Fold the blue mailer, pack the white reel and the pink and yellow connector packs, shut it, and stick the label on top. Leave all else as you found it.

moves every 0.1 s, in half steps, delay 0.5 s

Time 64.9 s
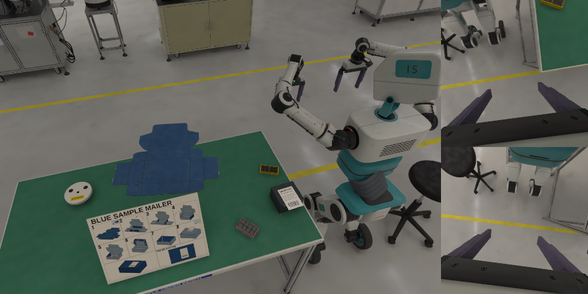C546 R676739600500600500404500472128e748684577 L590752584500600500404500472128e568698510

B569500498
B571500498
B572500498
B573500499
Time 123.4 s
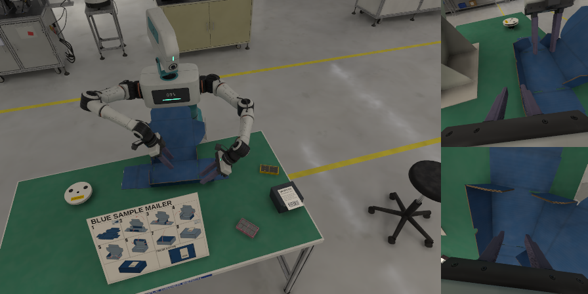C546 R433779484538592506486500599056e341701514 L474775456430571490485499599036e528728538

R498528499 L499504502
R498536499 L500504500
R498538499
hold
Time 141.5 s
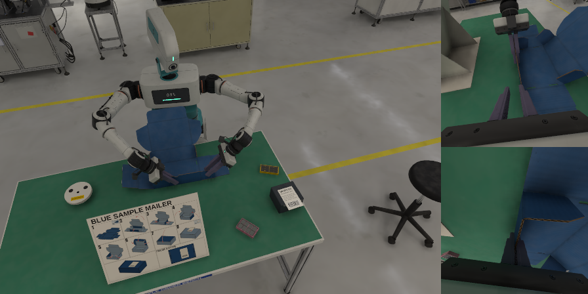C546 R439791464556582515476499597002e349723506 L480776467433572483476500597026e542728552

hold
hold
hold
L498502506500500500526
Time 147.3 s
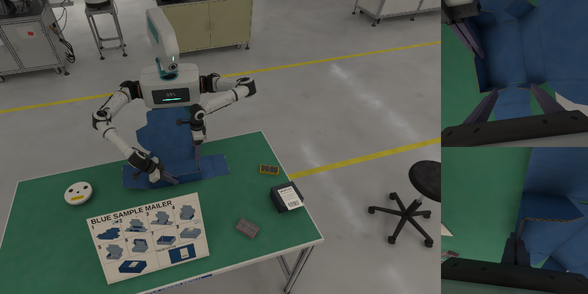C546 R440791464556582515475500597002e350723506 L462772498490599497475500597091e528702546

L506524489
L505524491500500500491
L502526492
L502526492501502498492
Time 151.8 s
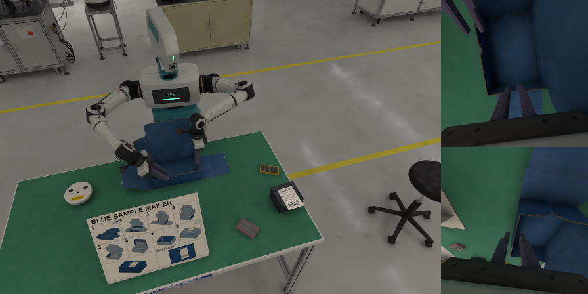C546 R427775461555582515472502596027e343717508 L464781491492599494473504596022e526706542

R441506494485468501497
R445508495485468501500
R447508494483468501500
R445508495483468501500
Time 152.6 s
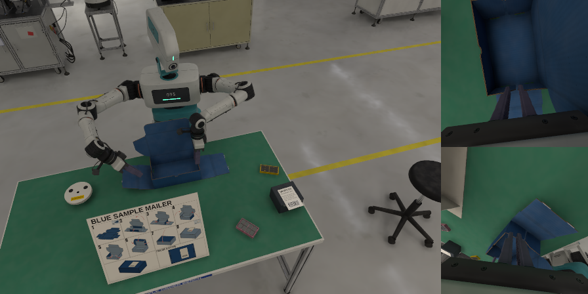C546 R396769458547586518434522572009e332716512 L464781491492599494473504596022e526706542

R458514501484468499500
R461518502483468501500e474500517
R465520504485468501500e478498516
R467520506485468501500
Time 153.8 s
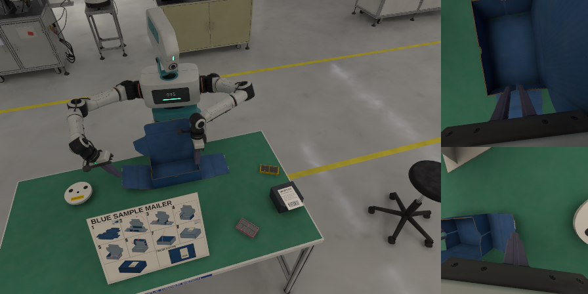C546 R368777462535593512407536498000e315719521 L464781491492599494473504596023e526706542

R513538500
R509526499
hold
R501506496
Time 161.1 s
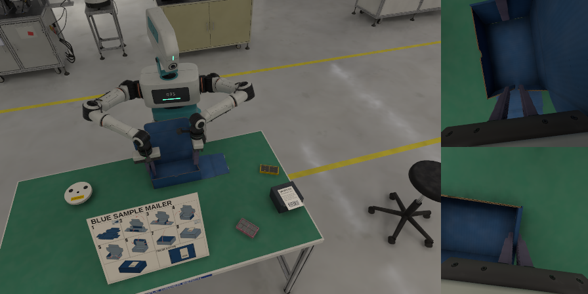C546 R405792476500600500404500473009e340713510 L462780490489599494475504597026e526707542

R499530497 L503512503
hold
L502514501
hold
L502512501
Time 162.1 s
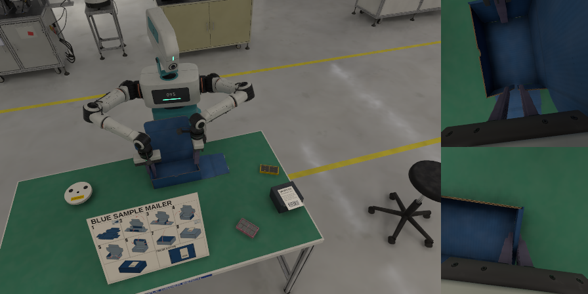C546 R406796475500600499404500473009e340715509 L463780491490599496475501597027e526706542

L476488482515476518492
L478496483515472518500
L478498483515472518500
L478498483515474518496
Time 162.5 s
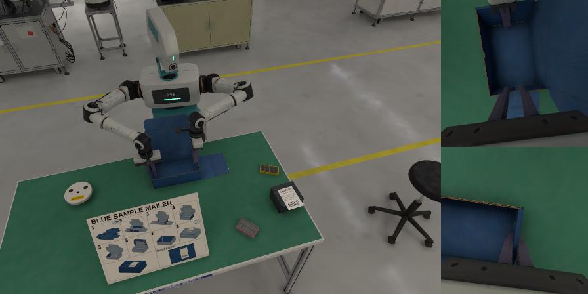C546 R406796475500600500404500473009e340715509 L461774489488599499471497596028e524705541

L478498483515474518493
L478498483513472517500
L476498482513472517497
L479496481515474518500
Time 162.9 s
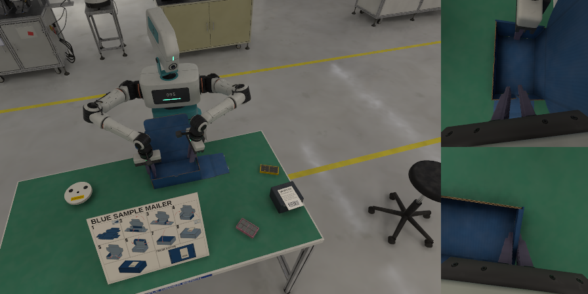C546 R406796475500600500404500473009e340715509 L456771485475597507454482587020e521707538

L477496480515474518500
L477498480515472518500
L475496479515472518497
L475496479515474518500
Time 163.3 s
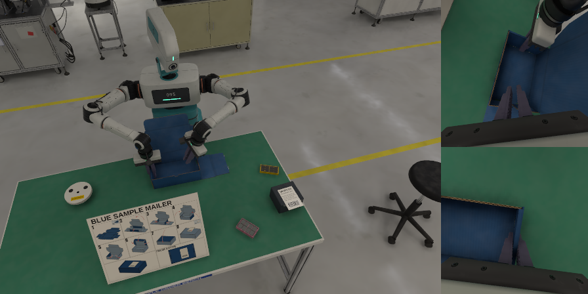C546 R406796475500600500404500473009e340715509 L451770482461591511441466573010e520711536

L473496479515474518495e497508497
L471498478515472518500e501512498
L467496477513472517500
L464496476515472518500
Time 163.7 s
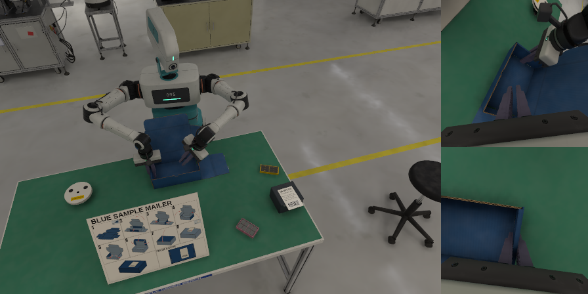C546 R406796475500600500404500473009e340715509 L446769478447584512433450555004e519715534

L460496475515474518500
L452498474515474518500
L445500474513472517500
L435502473513474517500
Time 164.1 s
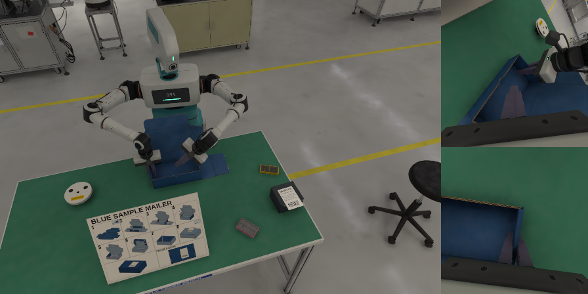C546 R406796475500600500404500473009e340715509 L440768473434575509432435534000e519718533

L429508471512478514500
L431516474508486509500
L437520480
L449520484499498502500
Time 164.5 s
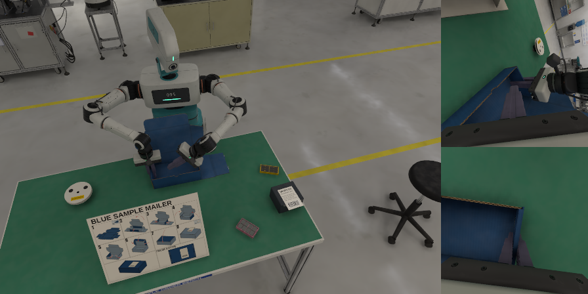C546 R406796475500600500404500473009e340715509 L430767468424564503436424512000e517722532

L460518487
L479520493
L493520496
L501522496
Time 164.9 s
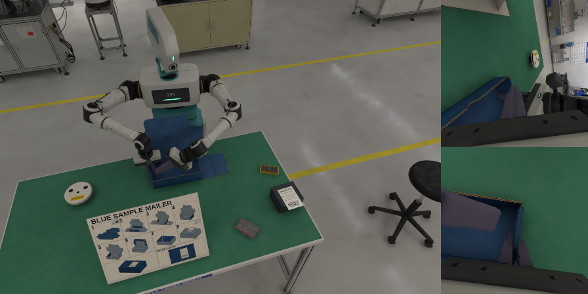C546 R406796475500600500404500473009e340715509 L416769462418558497442418498000e511726529

L501522498
L500524500
L502530501
L502538501
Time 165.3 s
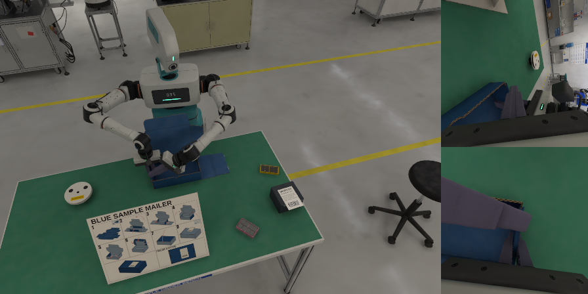C546 R406796475500600500404500473009e340715509 L408773460418557497443418498000e504729526

L500546500
L500552500
L500556500
hold
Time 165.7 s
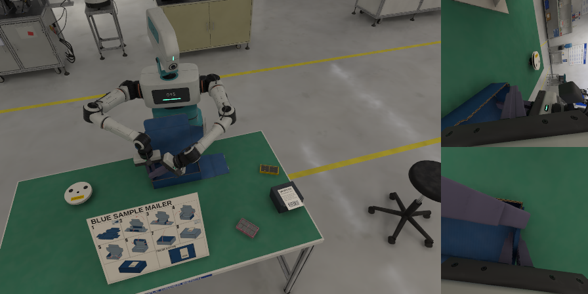C546 R406796475500600500404500473009e340715509 L408775460417556496444417498000e504731526

L502552501
L504534501
L504514501
L506492502e498470499
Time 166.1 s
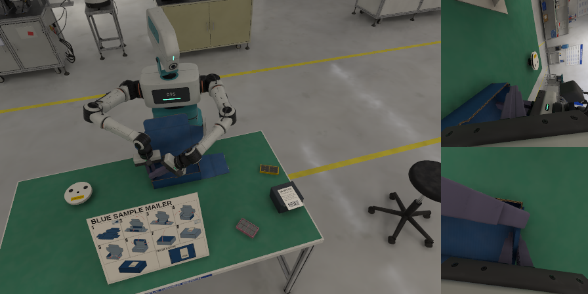C546 R406796475500600500404500473009e340715509 L408775460416554496446416498000e504733526

L508474502e500464500
L508474502
L502490501
hold
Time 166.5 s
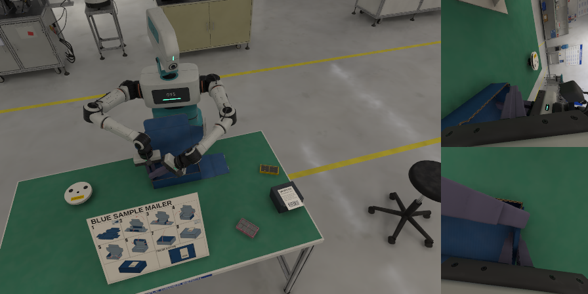C546 R406796475500600500404500473009e340715509 L408775460416554496446416498000e505733526

hold
L498506499
L496512499
L497516497
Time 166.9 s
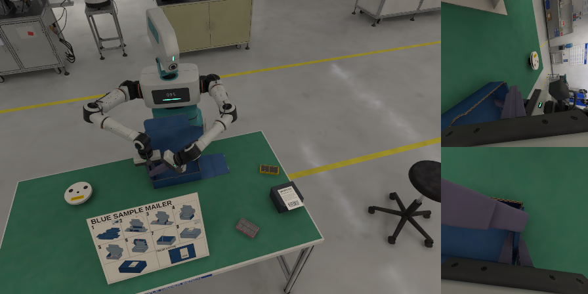C546 R406796475500600500404500473009e340715509 L410771461418557496443418498000e505728526

L497516497
L498520499
L498524499
L501528498
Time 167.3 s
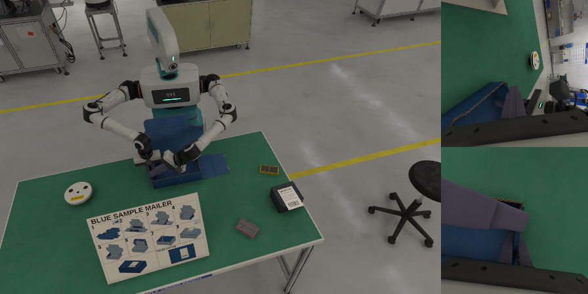C546 R406796475500600500404500473009e340715509 L409772460418557496443418498000e505728526

L501538498
L501548498
L501558498
L501564498
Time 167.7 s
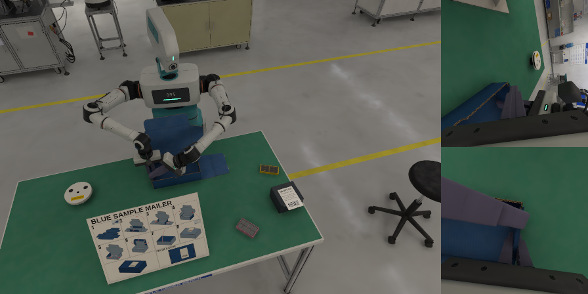C546 R406796475500600500404500473009e340715509 L409775460418557496443418498000e504730526

L501568498
L501570498
L501564498
L503544499
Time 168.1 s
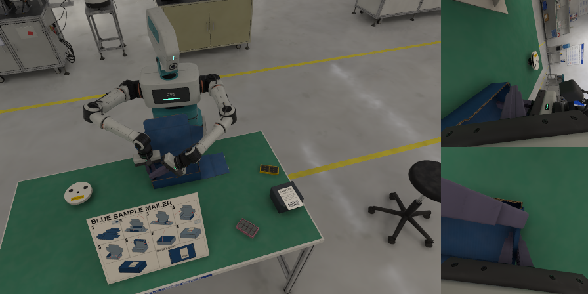C546 R406796475500600500404500473009e340715509 L409775460416554496446416499000e505731526

L502518501
L504494501
L504474501
L504472499
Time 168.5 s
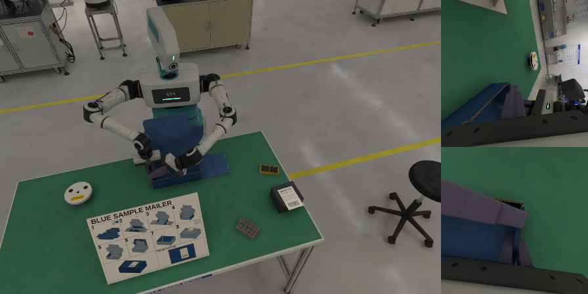C546 R405796475501600500404500473009e340715509 L409776460415552496448415499000e505733526

hold
hold
hold
R500510500502500501495 L543500518502498494500
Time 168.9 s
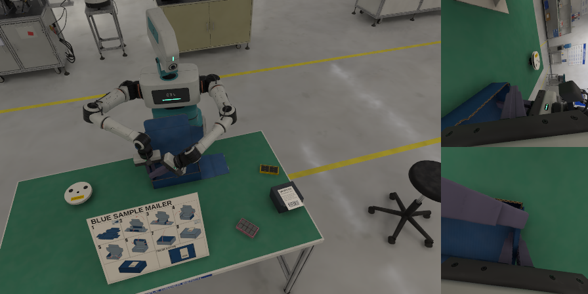C546 R406796475500600499404500473009e340715509 L409774460417556496444417498000e505731526

R500510500502500501495 L586502534501498490500
R499518497501500503495 L605500538502496488500
R501524498500502500500 L602502541502498488500
R502516507500508500500 L600502541502498488500e572472550
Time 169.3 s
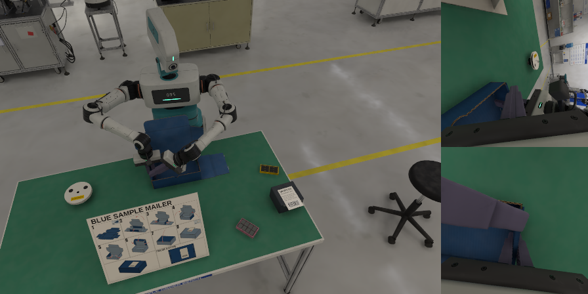C546 R406796475500600500404500473009e340715509 L410771460418557496443418498000e505728526

R506510514502516501500 L603506539504498487500e566474555
R510516522502518501500 L602502541504498487500e560480555
R510524522502514501500e507500498 L602500541502498488500e556484556
R505526516500508500500 L602502541502498488500e551486556
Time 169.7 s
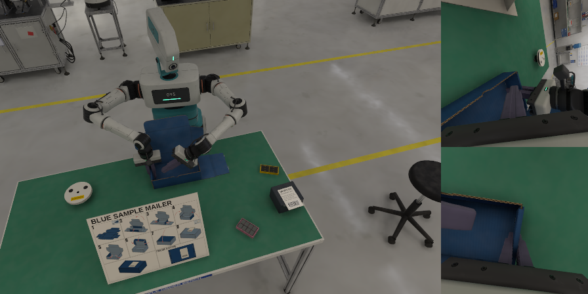C546 R406796475500600500404500473009e340715509 L427771468423563495437422496000e518724532

L602504541502498488500
L600502541504498487500
L601502539504498487500
L602506537502500488500
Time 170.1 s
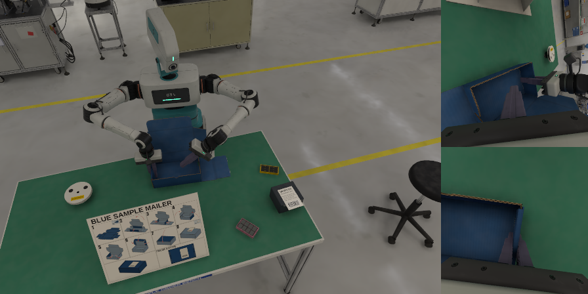C546 R407796477500600499402500482009e340714509 L449771476429570494430428494000e533719544

L600516534502500488500
L594530528502498486500
L590542520502498486500e516506535
L586552515504498489500
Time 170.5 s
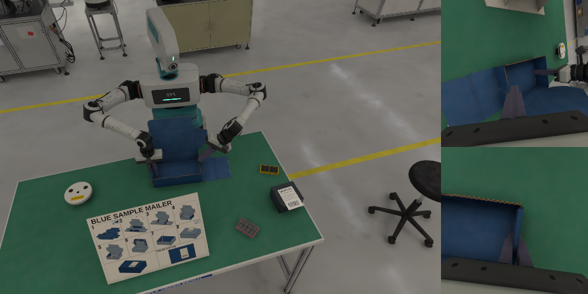C546 R407796478500600499401500484009e341713510 L471771486436576493424435491000e544717557

L581554509504498489500
L569548507501498490500
L553536506501498492500
L530520503
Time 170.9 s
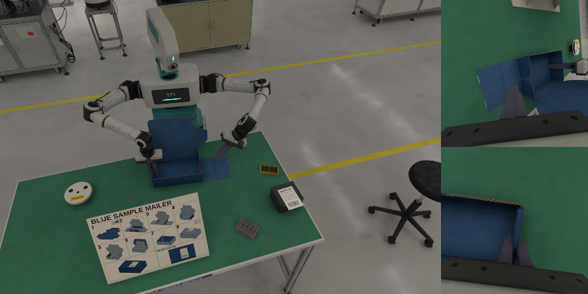C546 R407796478500600499401500484009e341713510 L492776493443582492419442490000e551719569

hold
L501502498
hold
L499504497
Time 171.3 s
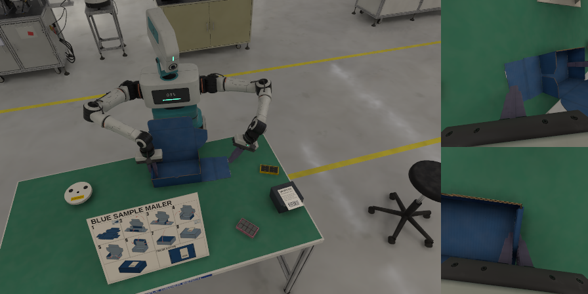C546 R407796478500600499401500484009e341713510 L509786495449586493415449488000e553721574

R501524511502502492500 L501514498500498500500
R501522509505502485500 L500526500
R503520509504502480500 L500532500500498500500
R503516509505502483500 L498528499500498500500
R503516509504502489500 L487518496
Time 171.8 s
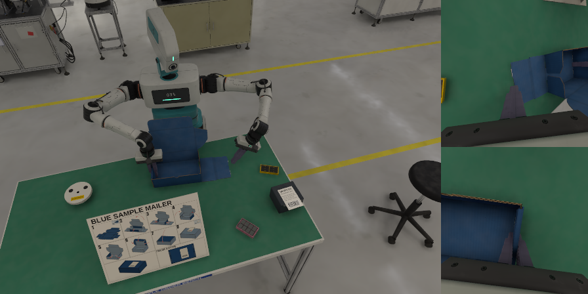C546 R407796478500600499401500484009e341713510 L511788496450586493414450487000e554722575

L475502494501500498500
L468482494501500492500
R503516509502502501500 L468466494502500486510e490466486
R503520509500502506500 L472454495504500482507
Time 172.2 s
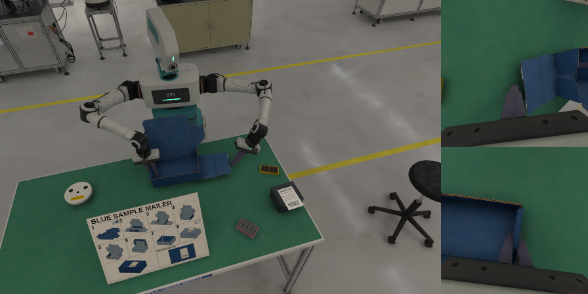C546 R407796478510599501402510484009e335715511 L511793496450586492415450486000e554724575

R501522509500502513500 L473442493505500478523
R503524509499502516500 L463434492505500478500
R501526509500502515500 L459432491502500480540
R501526509 L451440490503500484540
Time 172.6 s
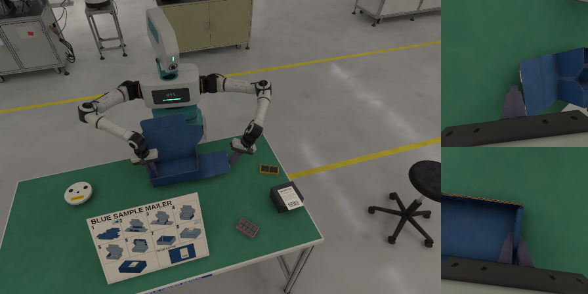C546 R407796478513599502402513484009e333716512 L506792495454588492413453486000e553723573

R501526509501502503500 L442454490502500488540
L435478487503500490538
L435498487502500492500e460474460
L439512487501500496500e465482466
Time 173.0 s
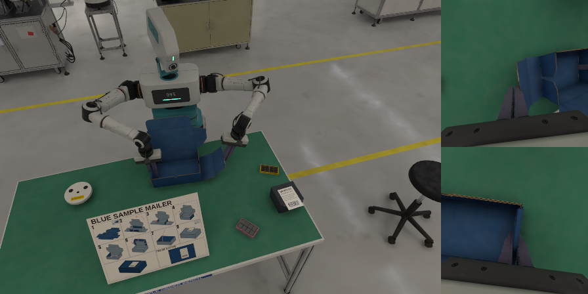C546 R407796478502600500401502485009e339714510 L499779494469595495406468484004e549713567

L445518489501500498500
L449524490
L451526490
L452528491
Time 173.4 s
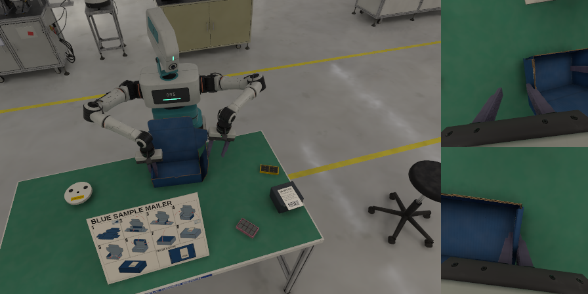C546 R407796478500600499401500485009e341713509 L487770491478597496404478484066e541705559

L451528490
L451522490500500500500
L455520490501500496497
L469524492502502486500
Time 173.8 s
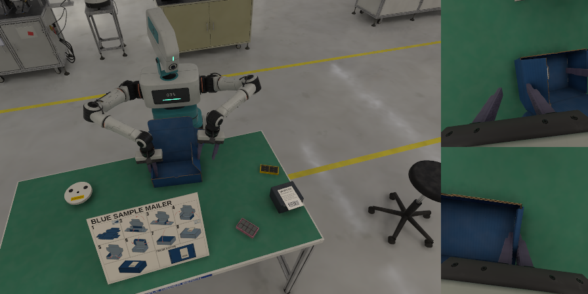C546 R407796478500600499401500485009e341714510 L475774489480598497404479484066e534702552

L483528495504500476489
L497536497504500474500
L504544499502500480492
L508546501502500488500
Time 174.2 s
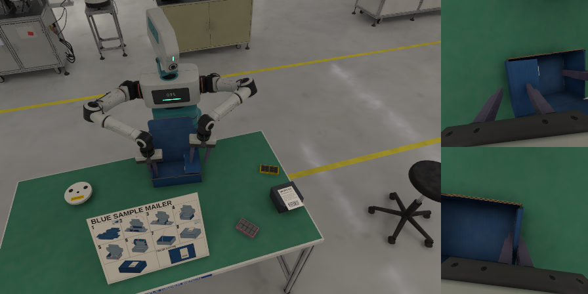C546 R407796478500600499401500485009e341714510 L465778488480598497403480483066e529703546

L506542500
L507526498
hold
L503504499
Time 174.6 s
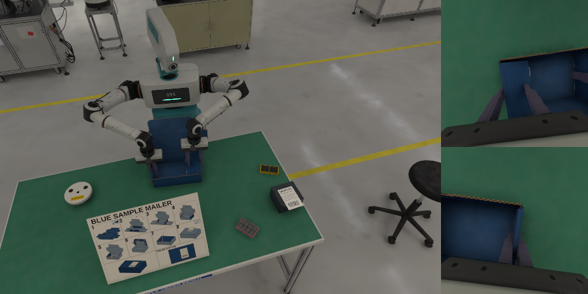C546 R407796478500600499401500485009e341714510 L462784487498600499401497483051e518701539

hold
L501504498502500501494
L501508498
L503512499500500500478e498496499
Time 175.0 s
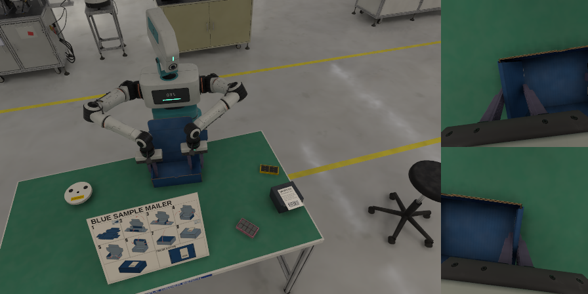C546 R407796478500600499401500485009e341714510 L463790487500600500401500483048e516703537

L508510501
L514504502500500500471
L510504501
L516504503501500498490
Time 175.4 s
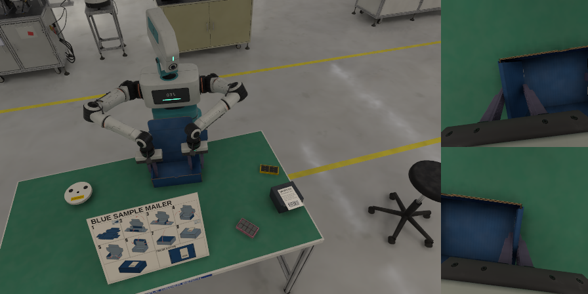C546 R407796478500600499401500485009e341714510 L463790487500600500401500483048e516703537

L514506502501500496490
L510508501502500494490
L510516501502500494490
L510526501502500494490
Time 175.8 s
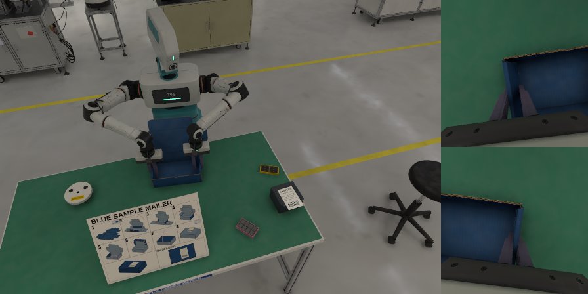C546 R407796478500600499401500485009e341713509 L466791488499600500401499483025e517703538

L510536501504500495490
L510544501
L510546501
L510546501
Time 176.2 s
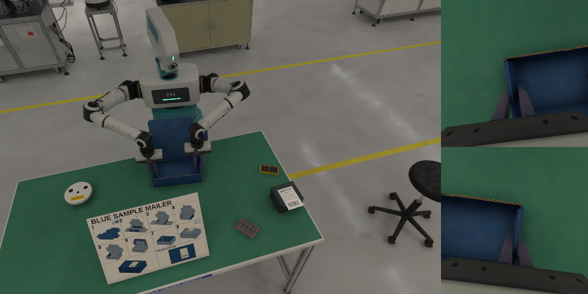C546 R407796478500600499401500485009e341713509 L466791488498600499401498484020e519703539

hold
hold
L510542501503500497500
hold
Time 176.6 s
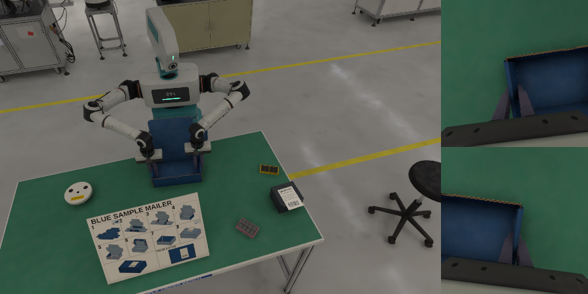C546 R407796478500600499401500485009e341714509 L466791488498600499401498484019e519703539

hold
hold
hold
R499516508502502501525
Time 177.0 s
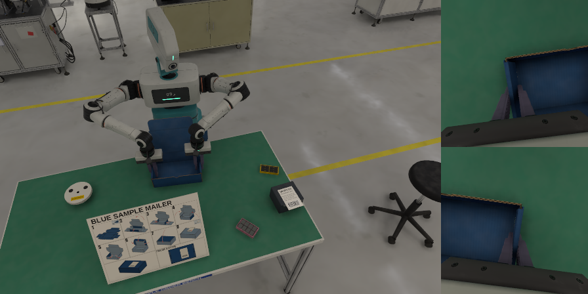C546 R407796478500600499401500485009e341714509 L466792488498600499401498484019e519703538

R499502508502502501527
R500476506
R502444501502500501530
R502416492500500500500 L508534502
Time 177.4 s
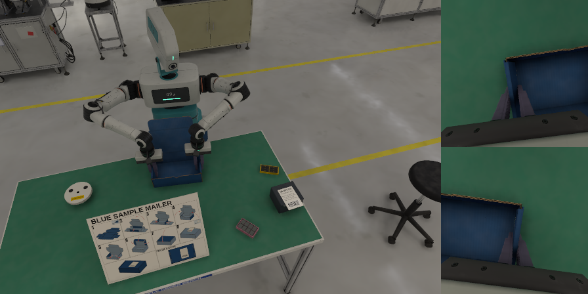C546 R407796478500600499401500485009e341714509 L467792488498600499401498484018e519704539

R506406494501500498494
R523422488504496487500
R543450484509494473486
R552476481510492468500
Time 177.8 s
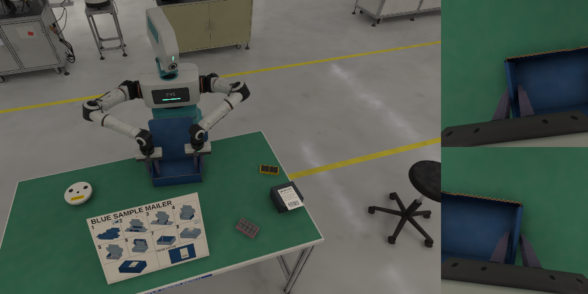C546 R407792479500600500401500485039e340713510 L467793488498600499401498484018e519704539

R554490482511490466483
R554496482512492464500
R554496482510492463493
R556494482510492463500
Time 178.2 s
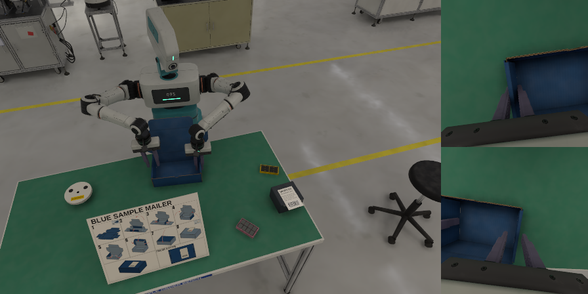C546 R410774478508600501402508483039e340706512 L467793488498600499401498484018e519704538

R556494482510492463497
R560494483510492463500
R566494485510492463495
R573494490509492465500
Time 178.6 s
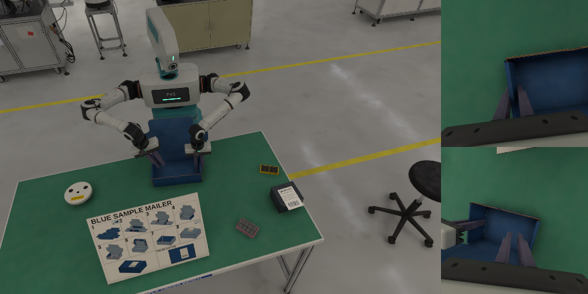C546 R422771475533594511409535479009e339712510 L467793488498600499401498484017e519704538

R582496493509492465500 L506530502503500497490
R591500498510492468500
R594508501509494473500
R589516503504498482500e559522494
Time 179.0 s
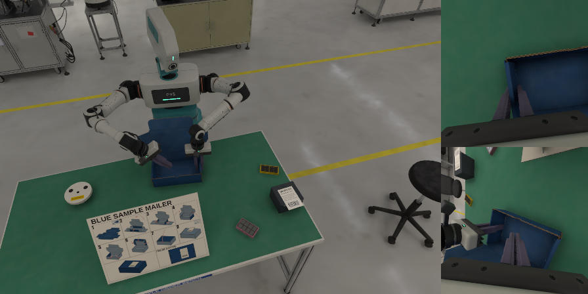C546 R435768472556580520423560477000e341721508 L467793488498600499401498484017e519704538

R576520505501500492500
R557520506
R542520505
R523522501
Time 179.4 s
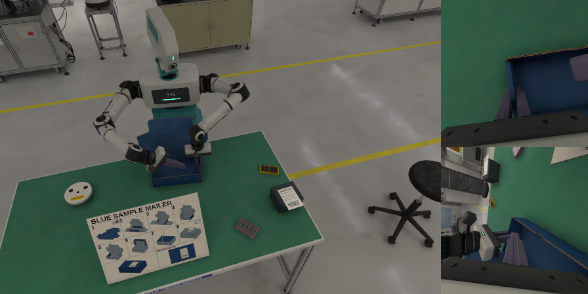C546 R453768471572562530442578478000e351731505 L467794488499600500401499484010e519704538

R509524499500500500500
R501524498
R499524497
R499524497
